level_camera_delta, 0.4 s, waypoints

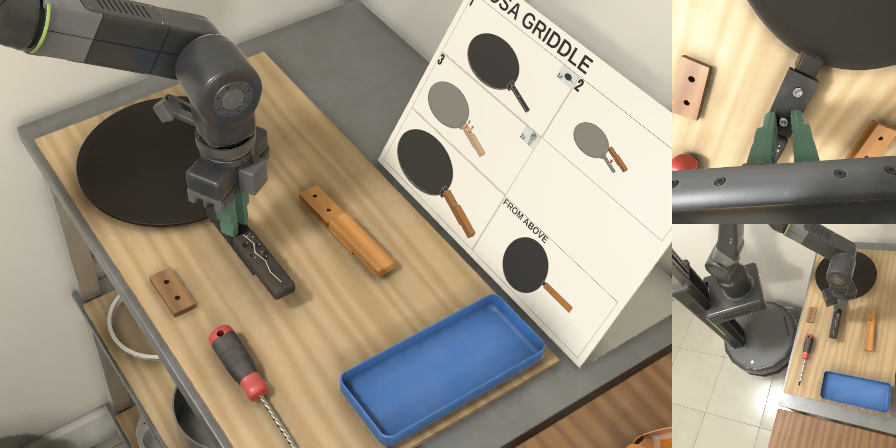R -128 936 878, 0 100 0, 47 0 88, 14. Camera 996, 0 73 68, 100 0 0

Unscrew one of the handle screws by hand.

R500492500500504500500
